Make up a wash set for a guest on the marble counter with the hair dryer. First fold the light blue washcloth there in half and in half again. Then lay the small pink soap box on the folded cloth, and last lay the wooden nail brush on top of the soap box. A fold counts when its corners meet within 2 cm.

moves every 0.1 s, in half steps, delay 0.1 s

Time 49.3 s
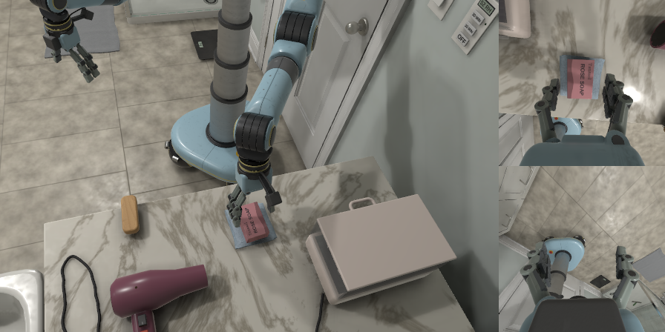C555 R395692457500600500412500547104e430658524 L521688348510596472406500465071e541633439

L408404504481508495500
L402408502481508495500
L402412504481508495500
L402410502479510495500
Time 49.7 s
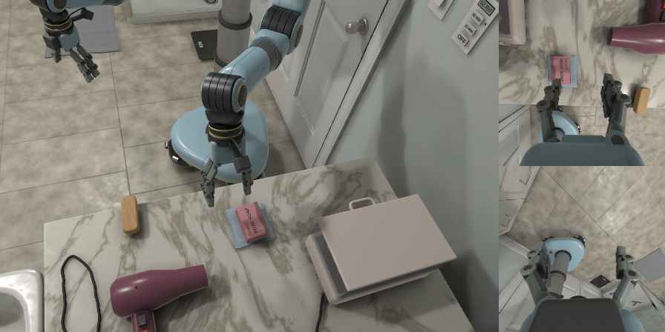C555 R394693457500600500412500547104e430658524 L504669349511591460404498471070e531633442

L402410504479510495500
L404410505479508495500
L404410505481508495500
L404410505481508495500
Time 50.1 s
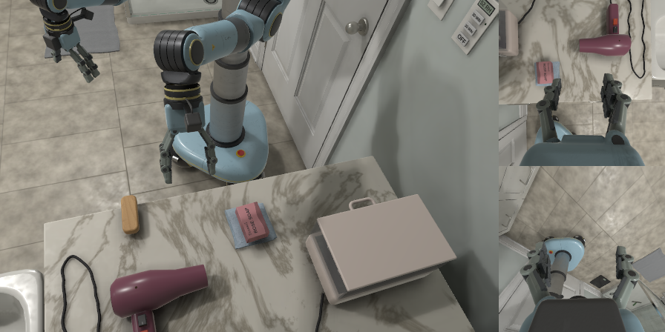C555 R394692457500600500412500547104e430658524 L485651349511584447403498477070e517626445

L402410502479510495500
L404412505478510497500
L404410505478510497500
L419424504482508498500
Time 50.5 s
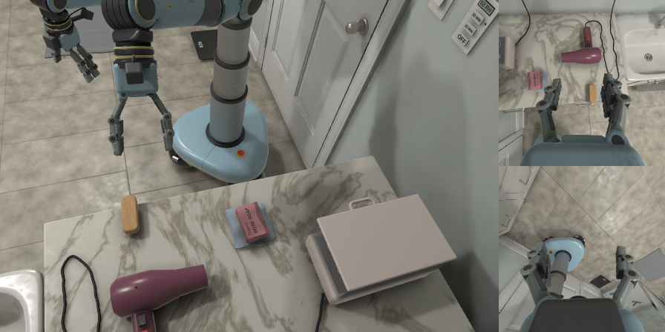C555 R394693457500600500412500547104e430658524 L465633350510575435401499484070e505613447

L439442503486506497500
L467468502
hold
hold
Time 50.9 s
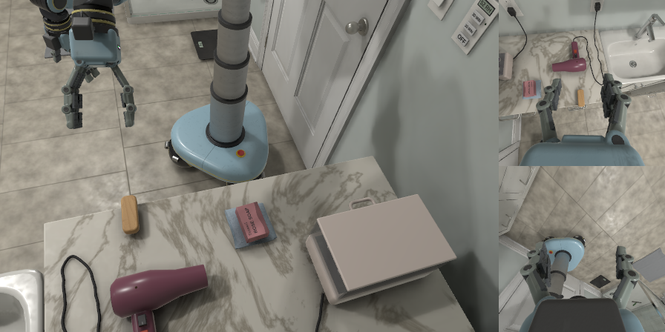C555 R394693457500600500412500547104e430658524 L451620350509568427401500488070e499599448

hold
hold
R500502500 L500502500
R500508500e500510500 L500510500e500514500
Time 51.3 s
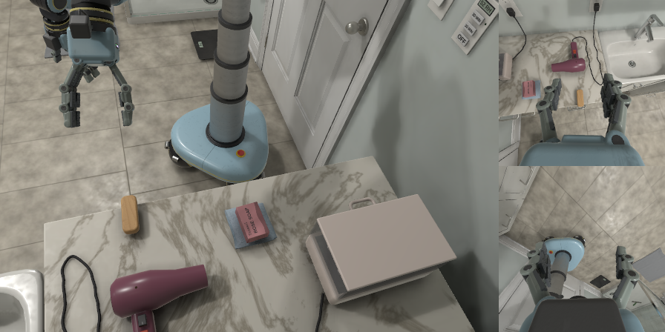C555 R394693457500600500412500547104e430658524 L451620350509568427401500488070e499600448

R502518500e500522500 L502520500e500526500
R501530502e500532500 L502532500500500500500e500538500
R500538500e500538500 L500534500e500542500
R500546502e500544500 L500544500e498550500
